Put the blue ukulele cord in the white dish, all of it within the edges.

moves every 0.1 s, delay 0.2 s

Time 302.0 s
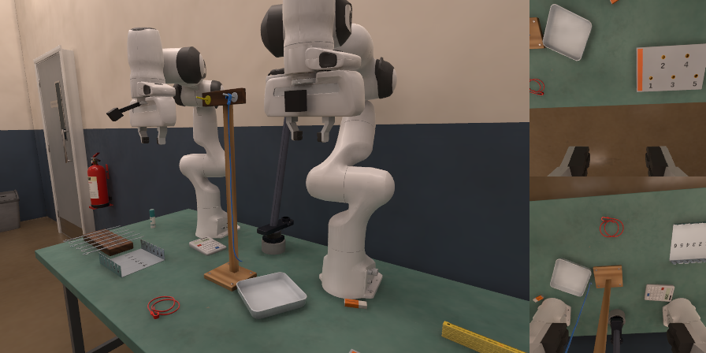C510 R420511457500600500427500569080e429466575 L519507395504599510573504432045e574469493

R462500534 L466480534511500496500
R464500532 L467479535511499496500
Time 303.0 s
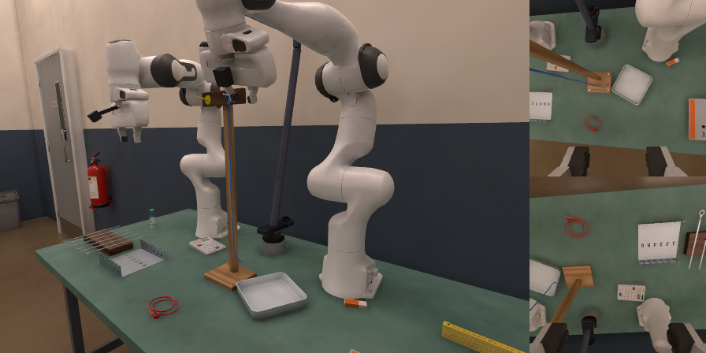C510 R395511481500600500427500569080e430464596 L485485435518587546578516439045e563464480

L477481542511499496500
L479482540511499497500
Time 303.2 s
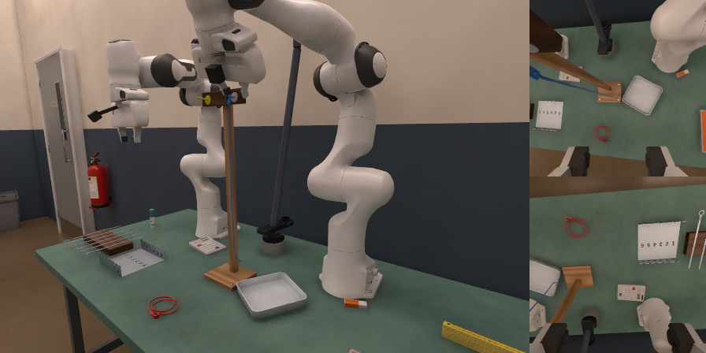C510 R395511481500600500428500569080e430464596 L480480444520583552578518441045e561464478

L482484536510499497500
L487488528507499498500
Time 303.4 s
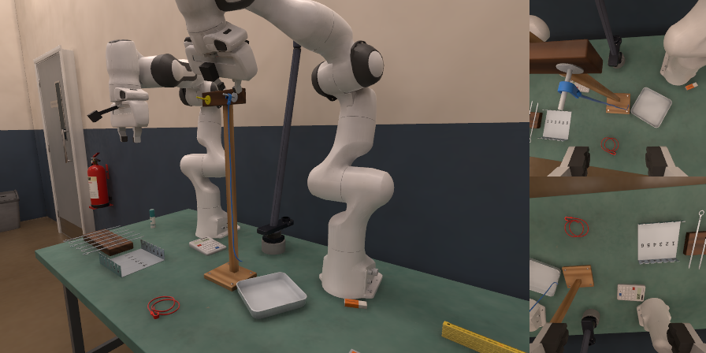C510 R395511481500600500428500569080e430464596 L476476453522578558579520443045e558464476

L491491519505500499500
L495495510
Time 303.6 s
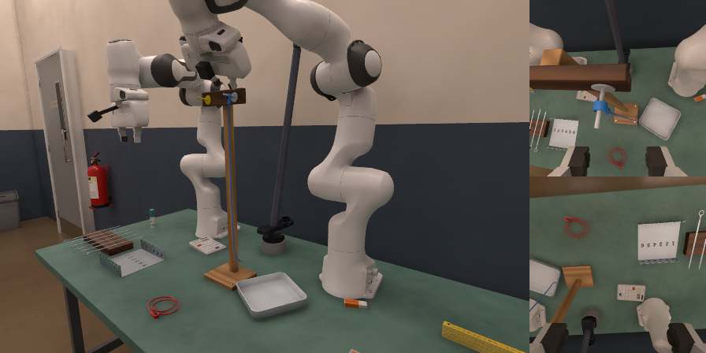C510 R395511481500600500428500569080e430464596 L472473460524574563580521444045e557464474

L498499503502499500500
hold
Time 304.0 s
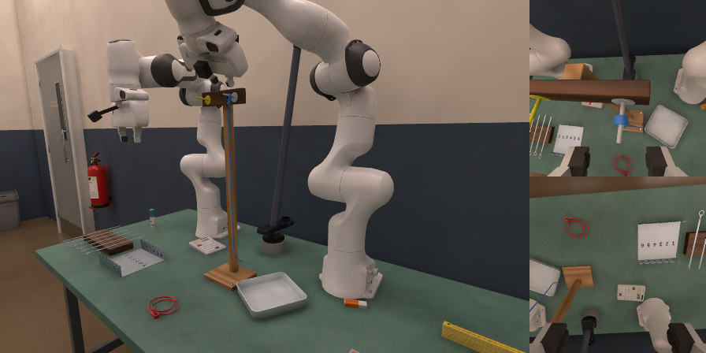C510 R395511481500600500428500569080e430464596 L471472464524572565581522445045e556464474

L500500500500500500491
L501504504
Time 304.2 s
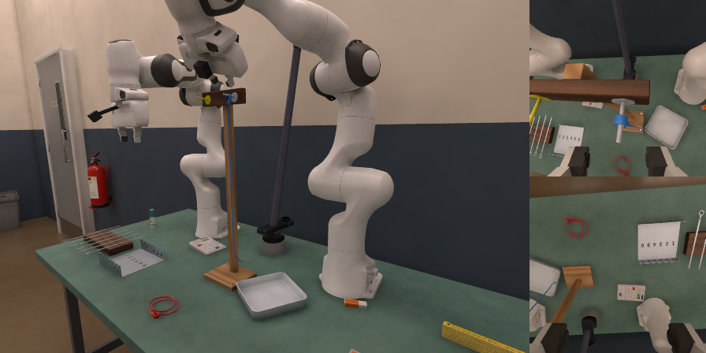C510 R395511481500600500428500569080e430464596 L471471464524572565581522445045e556464474

L503511509500501500500
L506516512500502500500
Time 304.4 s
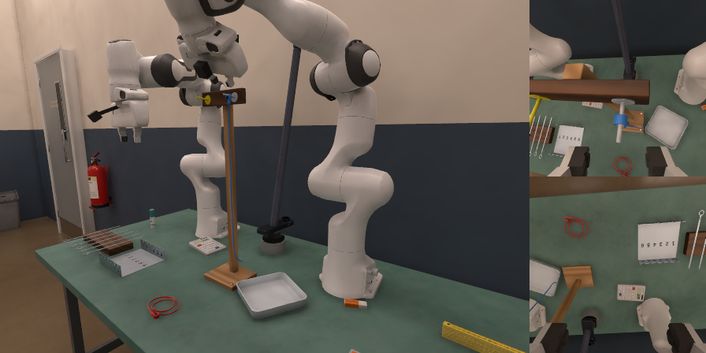C510 R395511481500600500428500569080e430464596 L471472464524572565581522446044e556464474

L507518513500502500500
L506516513
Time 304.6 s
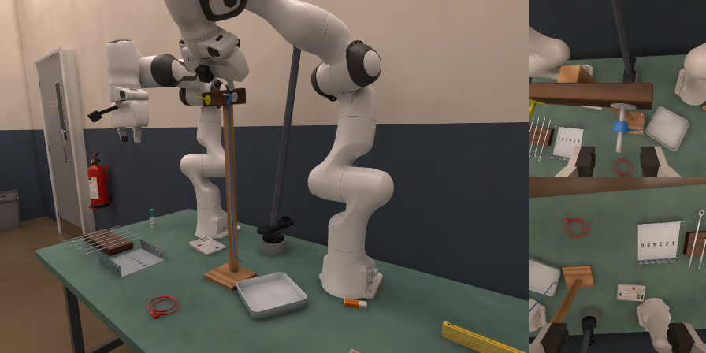C510 R395511481500600500428500569080e430464596 L471475467525571565580523445036e557464476

L505513511500501500500
L503508507
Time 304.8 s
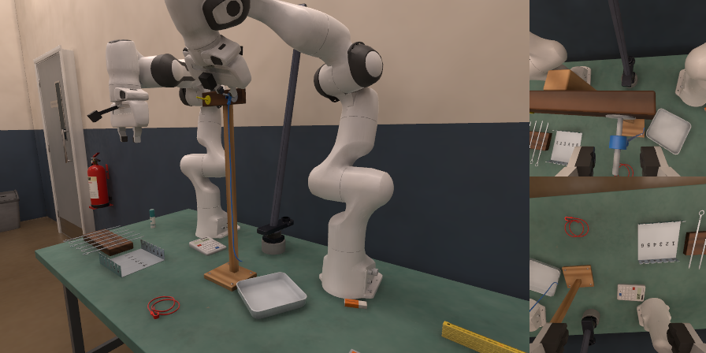C510 R395511481500600500428500569080e430464596 L473479470526571565579523444036e560464479

hold
hold
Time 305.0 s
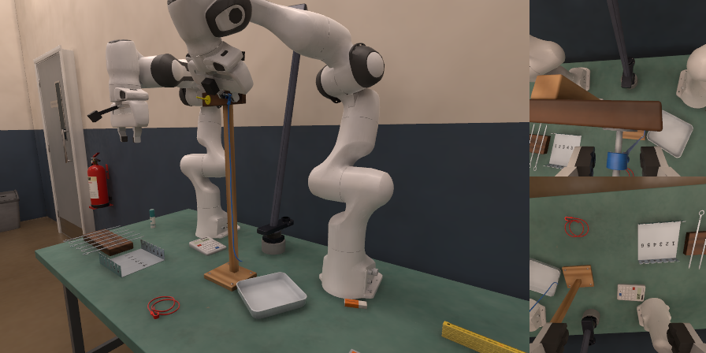C510 R395511481500600500428500569080e430464596 L474481472527571565579523443036e562465481

L500500499500500500464
hold
hold
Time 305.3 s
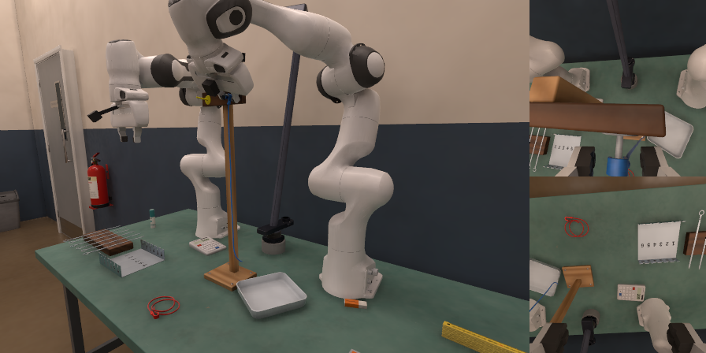C510 R395511481500600500428500569080e430464596 L474481472526571565579523443036e562465482

hold
hold
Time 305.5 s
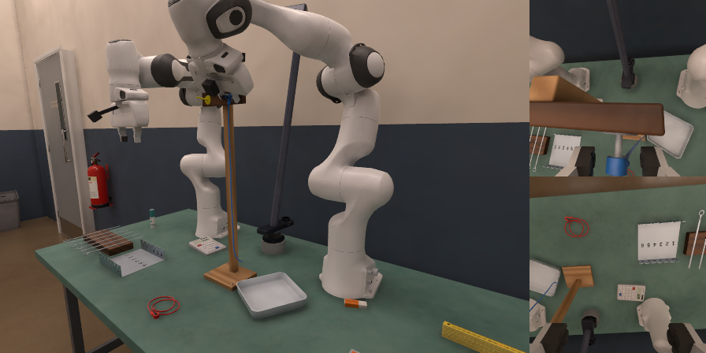C510 R395511481500600500428500569080e430464596 L474482472527571565579523443036e562465481

hold
hold
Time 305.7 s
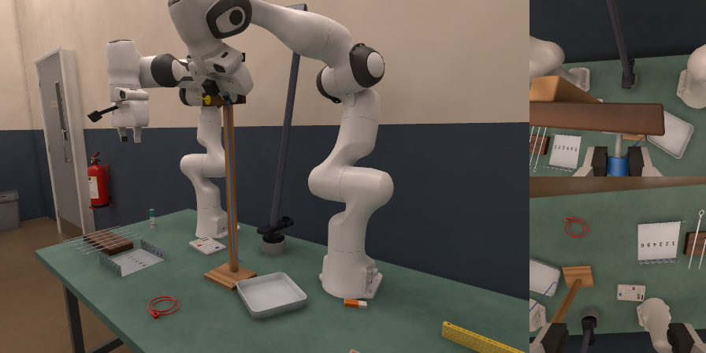C510 R395511481500600500428500569080e430464596 L474481472526571565579523443016e562465481

hold
L499494496
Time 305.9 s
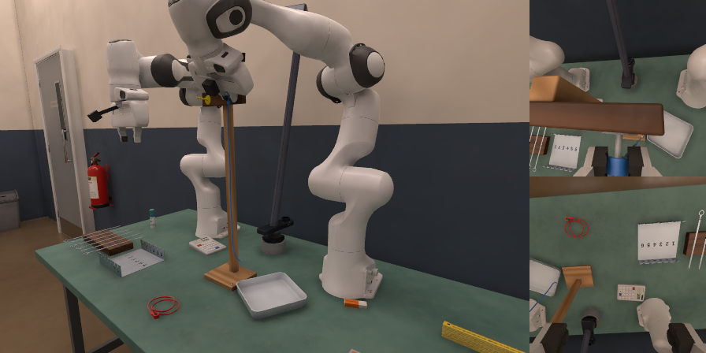C510 R395511481500600500428500569080e430464596 L474481472527571565579523443015e562465481

L497488492
L496488490
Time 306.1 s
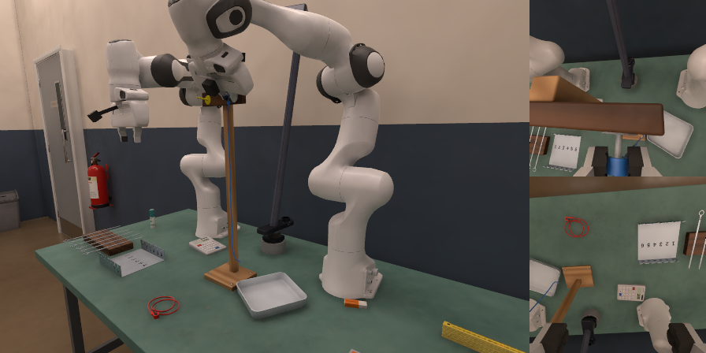C510 R395511481500600500428500569080e430464596 L474481472527571565579523443015e562465481

L496491490
L495494490
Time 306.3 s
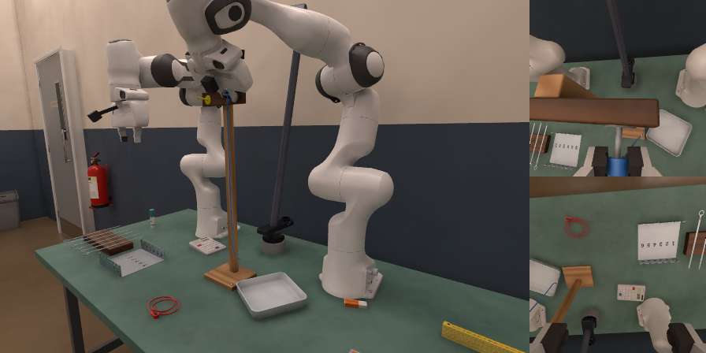C510 R395511481500600500428500569080e430464596 L474479470526571565579523443015e561464480

L495496490
L495498490
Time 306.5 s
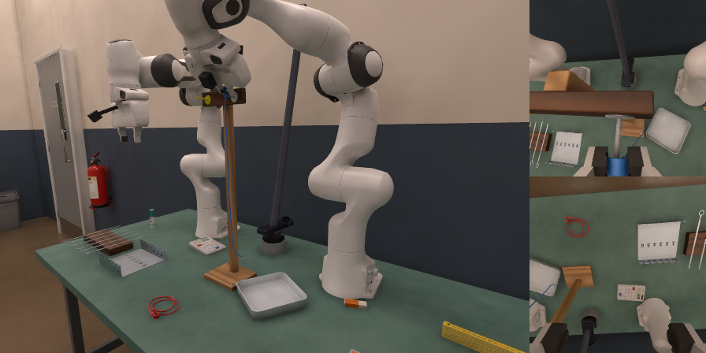C510 R395511481500600500428500569080e430464596 L473477468526571565579523443015e559464478

L497499490
L505502489
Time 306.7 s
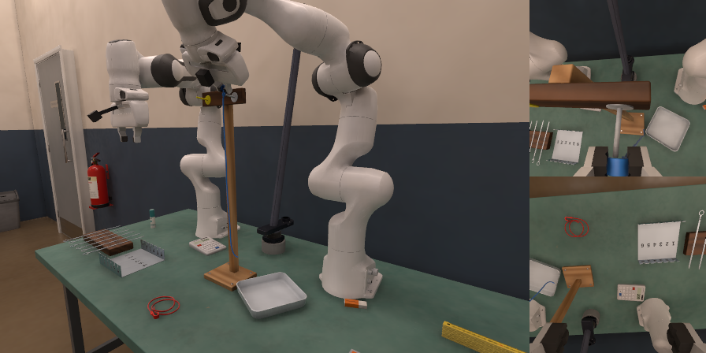C510 R395511481500600500428500569080e430464596 L471476466526571565579523443015e557464475

L514505488
L522507491
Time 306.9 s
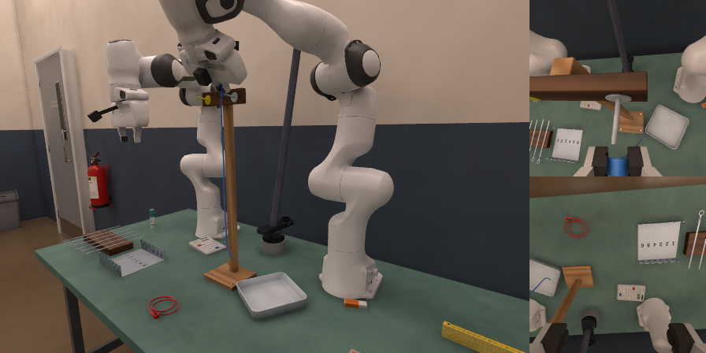C510 R395511481500600500428500569080e430464596 L471476464527571565579523443015e556464474

L526508496e512501518
L527508498
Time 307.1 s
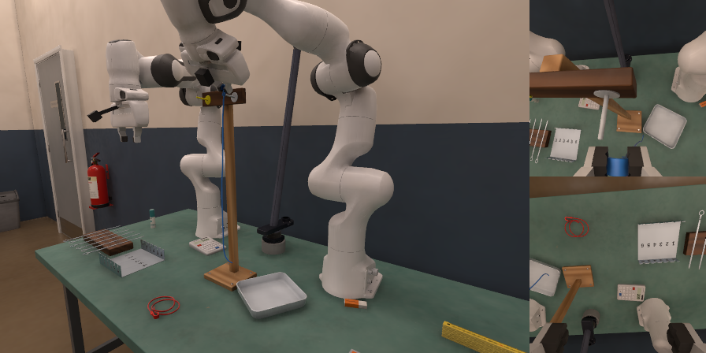C510 R395511481500600500428500569080e430464596 L473477461526571565579523443015e557464475

L526509498
L526509498
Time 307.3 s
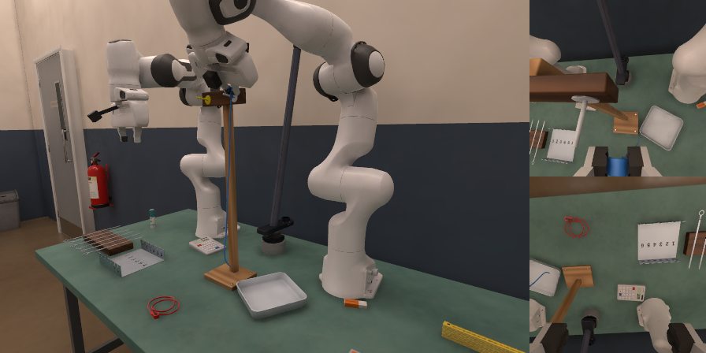C510 R395511481500600500428500569080e430464596 L479479460526571566579523443015e560464478

L526509499
L527509498
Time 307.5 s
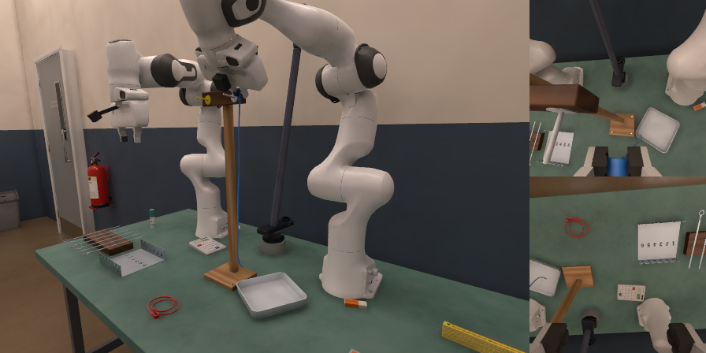C510 R395511481500600500428500569080e430464596 L485481459526571565579523443015e563465482

L527509498
L524508498
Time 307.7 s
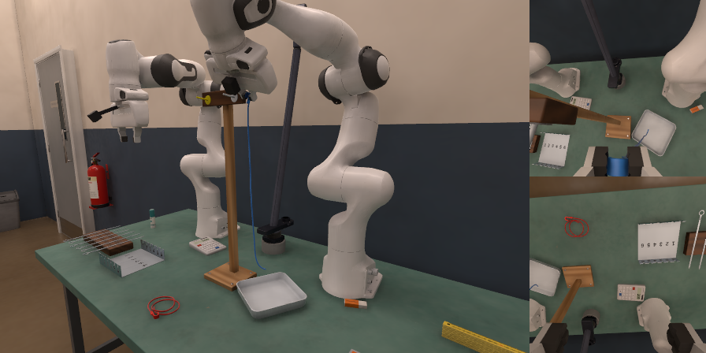C510 R395511481500600500428500569080e430464596 L489482459526571566579523443015e567466485

L520507499
L512504499
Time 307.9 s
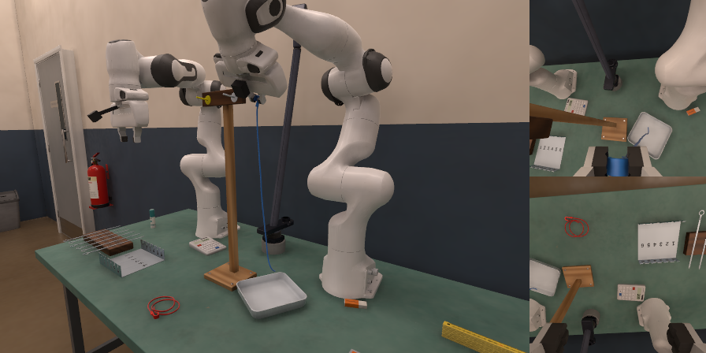C510 R395511481500600500428500569080e430464596 L497485458526571566579523443015e570467489

hold
hold
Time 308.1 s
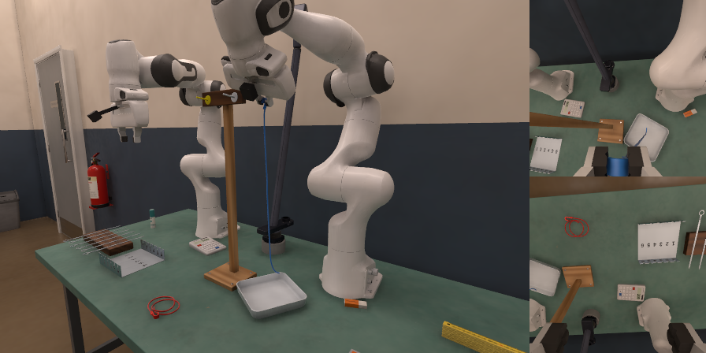C510 R395511481500600500428500569080e430464596 L501486458526571565579523443015e572467491

hold
hold
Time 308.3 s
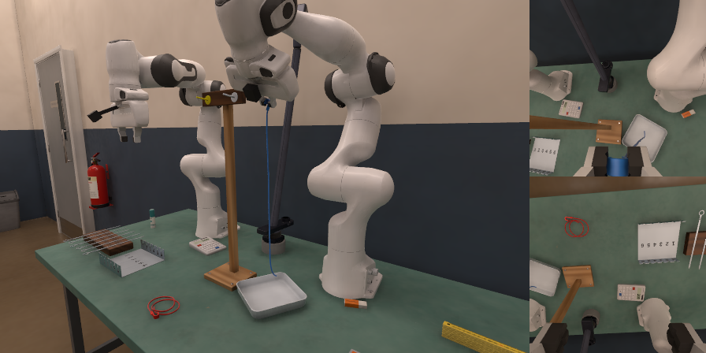C510 R395511481500600500428500569080e430464596 L502487457526571565579523443015e573468491

hold
hold
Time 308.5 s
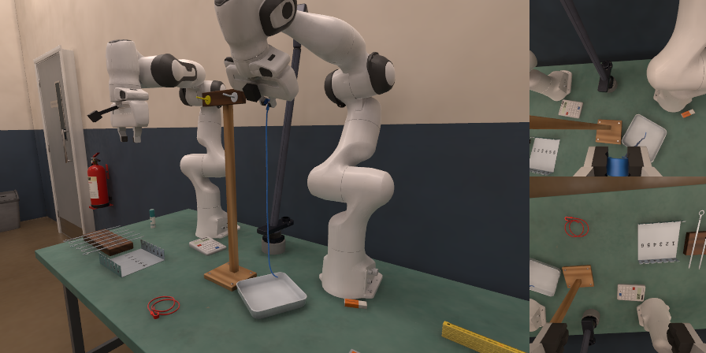C510 R395511481500600500428500569080e430464596 L502487457527571565579523443015e573468491

hold
hold
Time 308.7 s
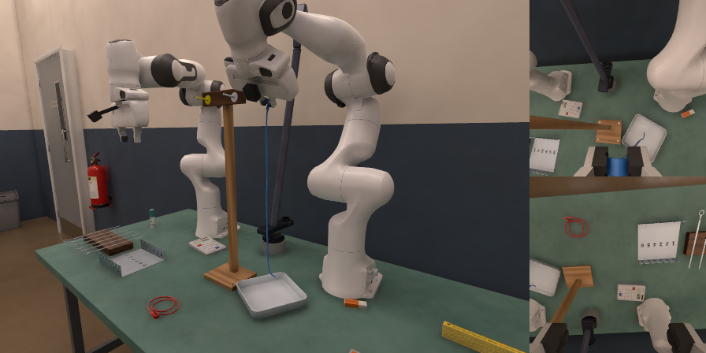C510 R395511481500600500428500569080e430464596 L502487457527571565579523443015e573468491

hold
hold
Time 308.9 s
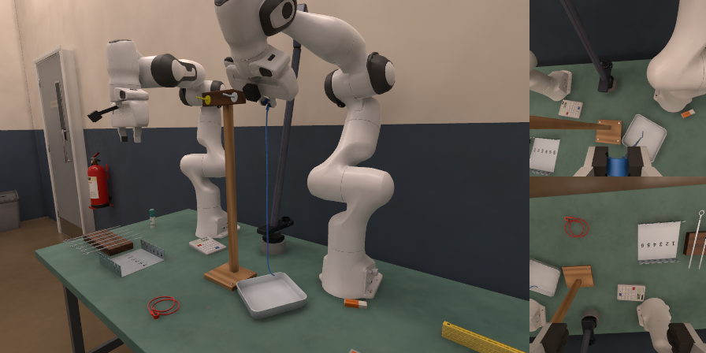C510 R395511481500600500428500569080e430464596 L502487457527571565579523443015e573468491

hold
hold
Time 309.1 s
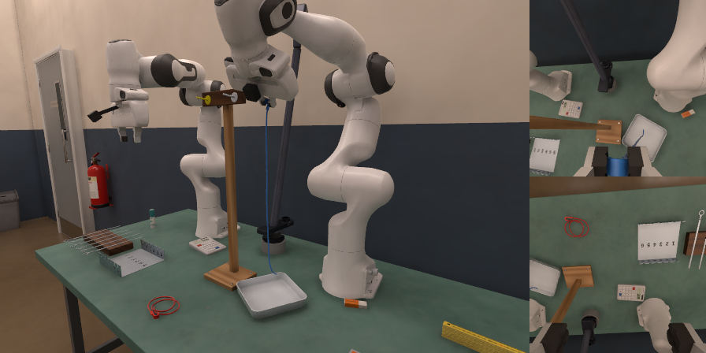C510 R395511481500600500428500569080e430464596 L502487457527571565579523443015e573468491

hold
hold
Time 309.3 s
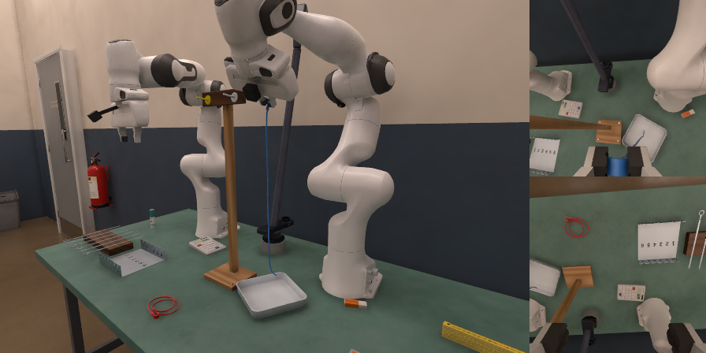C510 R395511481500600500428500569080e430464596 L502487457527571565579523443015e573468491

L500502500
L500513500499499500500
L500526500498497499500
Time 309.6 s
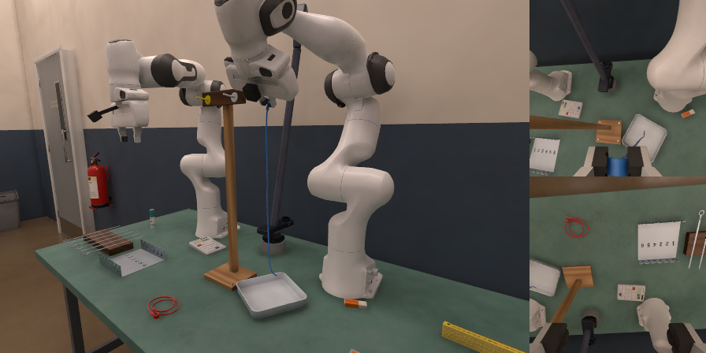C510 R395511481500600500428500569080e430464596 L502487457527571565579523443015e573468491

L501540500498495499500
L500549499498494500500
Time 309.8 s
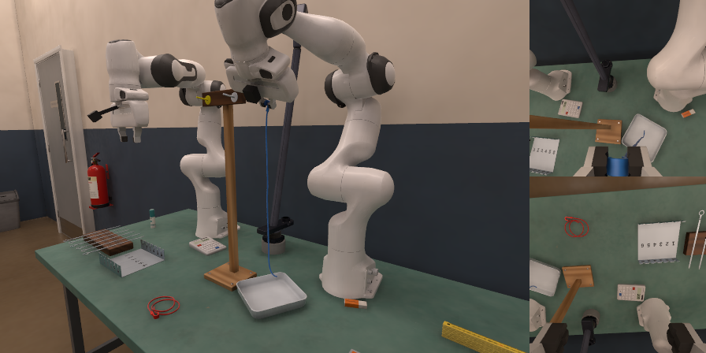C510 R395511481500600500428500569080e430464596 L502489457526571565579522443015e573468492

L500553499497493500500
L500554500497493499500e503508518
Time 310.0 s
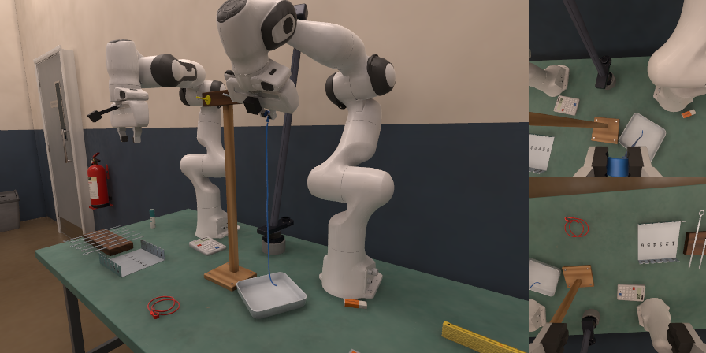C510 R395511481500600500428500569080e430464596 L502497457525572565581521446015e574469495

L500554500497493499500
L500555500496493500500
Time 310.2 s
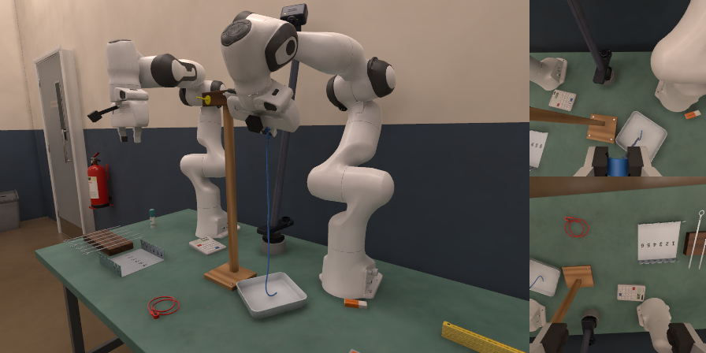C510 R395511481500600500428500569080e430464596 L502509457522572566584520450015e576470497

L500555500496493500500
L500554500496493500500
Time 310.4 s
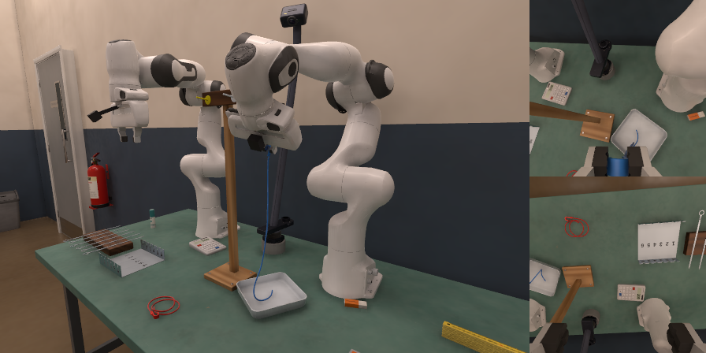C510 R395511481500600500428500569080e430464596 L502521457520573566587518454014e576471500

L500554499497493500500
L499555499497493500500e493500504
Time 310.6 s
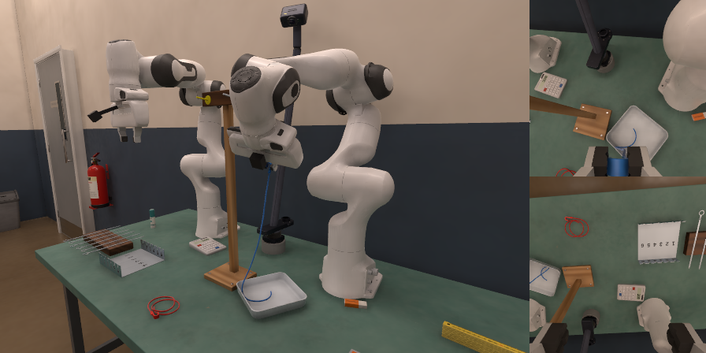C510 R395511481500600500428500569080e430464596 L502533458517574565589517458014e576472502

L499555500497492499500
L500555500496492499500
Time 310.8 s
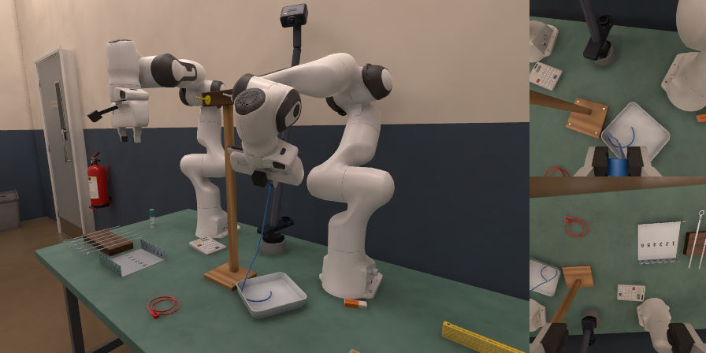C510 R395511481500600500428500569080e430464596 L502545457514575565591516462014e575472503

L500554499496493500500
L500554499496493500500
